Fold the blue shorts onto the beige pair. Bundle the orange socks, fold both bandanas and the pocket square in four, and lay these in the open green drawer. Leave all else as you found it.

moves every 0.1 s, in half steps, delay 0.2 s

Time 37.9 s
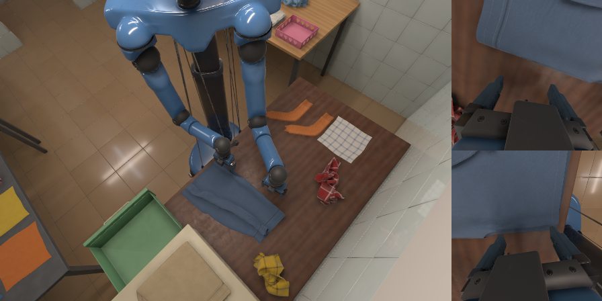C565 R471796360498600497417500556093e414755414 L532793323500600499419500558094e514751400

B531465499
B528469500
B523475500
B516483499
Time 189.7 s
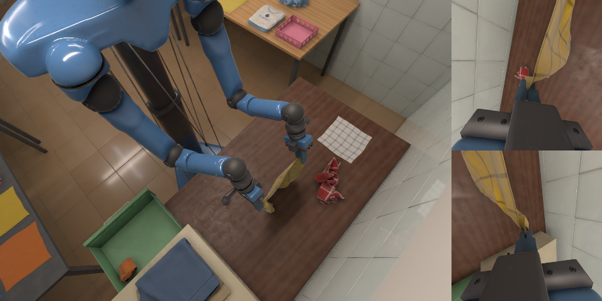C565 R513725291535586464561449439002e428711343 L559725337526586456434549557005e494713413

hold
hold
hold
hold
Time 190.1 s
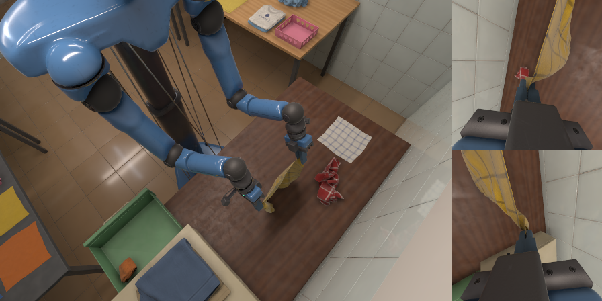C565 R513725291535586464561449439002e428711343 L559725337526586456434549557005e494713412

hold
hold
hold
hold
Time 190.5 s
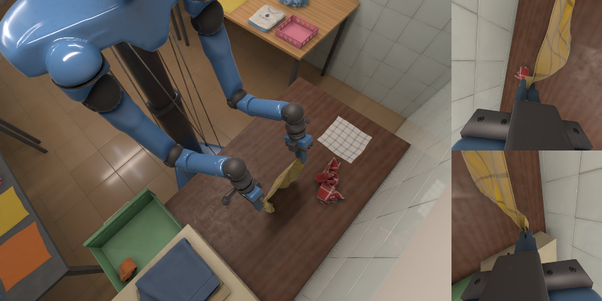C565 R513725291535586464561449439002e428711343 L559725337526586456434549557005e494713412

hold
hold
hold
hold
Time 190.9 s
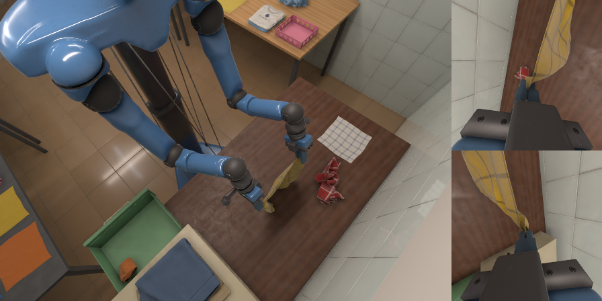C565 R513725291535586464561449439002e428711343 L559725337526586456434549557005e494713413

hold
hold
hold
hold
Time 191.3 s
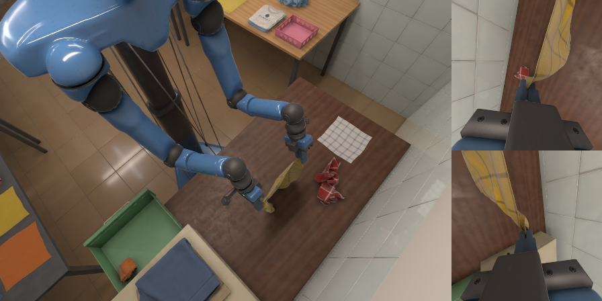C565 R513725291535586464561449439002e428711343 L559725337526586456434549557005e494713413

hold
hold
hold
hold
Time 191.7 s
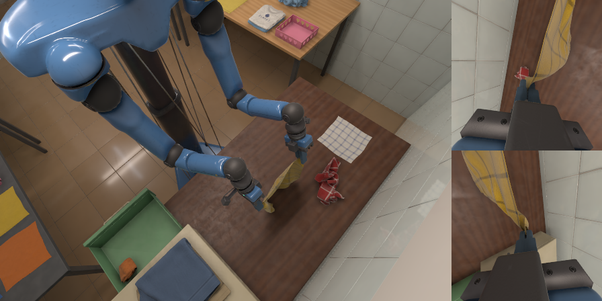C565 R513725291535586464561449439002e428711343 L559725337526586456434549557005e494713413

hold
hold
hold
hold
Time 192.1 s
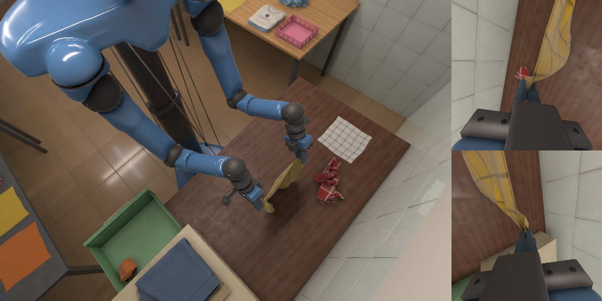C565 R513725291535586464561449439002e428711343 L559725337526586456434549557005e494713413

hold
hold
R500500500508516493500
R500500500515536485500
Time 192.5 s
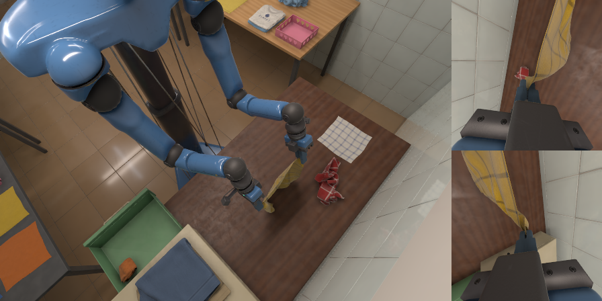C565 R513725291535586464561449439002e428711343 L559725337526586456434549557005e494713413

R500498500522556476500
R500498500530572470500
R500500500532578468500
R500500500532578468500
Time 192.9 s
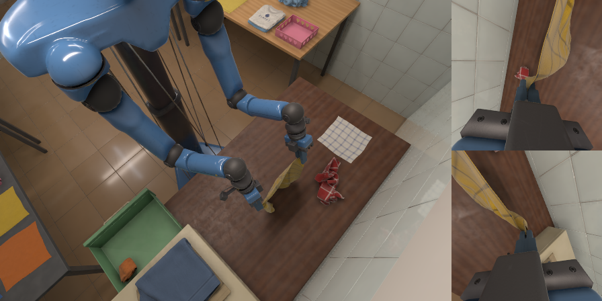C565 R513725291535586464523455414002e428711343 L559725337526586456434549557005e494713413

R500500500534580466500
R498498500534580466500
R498498500534580468500
R500500500532578468500
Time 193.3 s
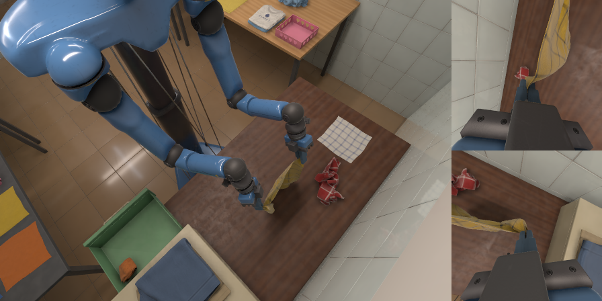C565 R513725291536586464459480411002e428711343 L559725337526586456434549557005e494713412

R500500500532578468500
R500500502534580466500
R500498500534580466500
R500500500532580468500
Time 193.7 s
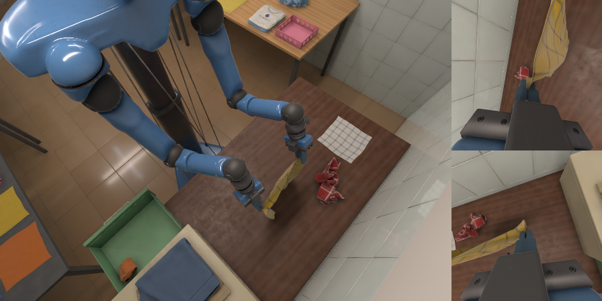C565 R513725291536586464415514450002e428711343 L559725337526586456434549557005e494713413

R500498500532580468500
R500498502532576468500
R498500500526562474500
R498500500519546481500
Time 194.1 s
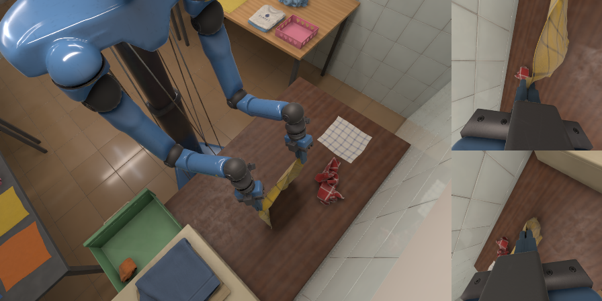C565 R513725291535586464410542511002e428711343 L559725337526586456434549557005e494713412

R500500500509524489500
hold
hold
R500498500500500500500
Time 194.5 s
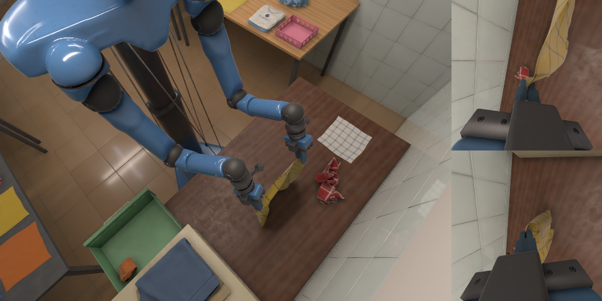C565 R513725291536586464418547533002e428711343 L559725337526586456434549557005e494713413

hold
hold
hold
hold
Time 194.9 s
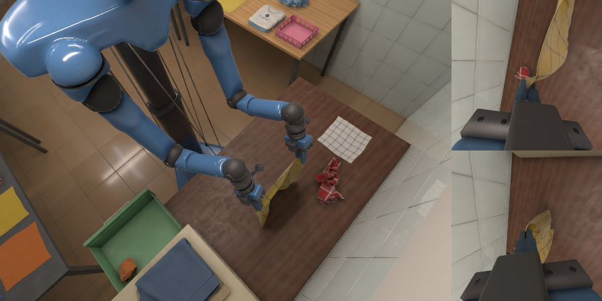C565 R513725291536586464418547533002e428711343 L559725337526586456434549557005e494713413

hold
hold
hold
hold
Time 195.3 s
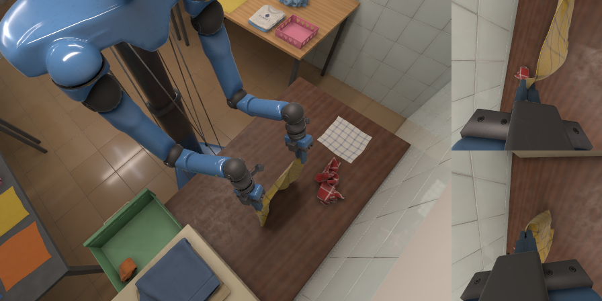C565 R513725291536586464418547533002e428711343 L559725337526586456434549557005e494713412

hold
hold
hold
hold
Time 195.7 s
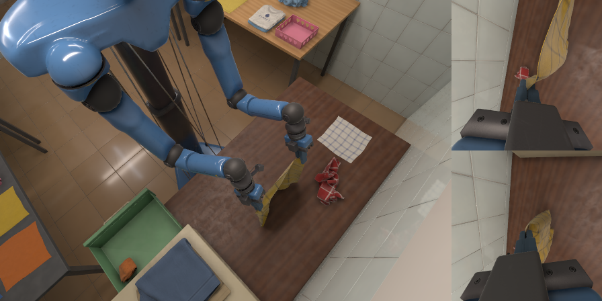C565 R513725291536586464418547533002e428711343 L559725337526586456434549557005e494713412

hold
hold
hold
hold
